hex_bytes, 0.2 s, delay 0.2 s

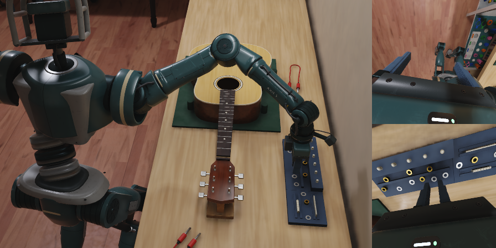R 317 1061 1040, 0 100 -1, -11 -1 -99, 21. L -590 775 1560, 0 100 0, 96 0 -28, 110. Base. Camera 1119, -2 65 76, 100 2 0

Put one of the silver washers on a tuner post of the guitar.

7FE7FD8A3800800800D04800800800800800800000800800800
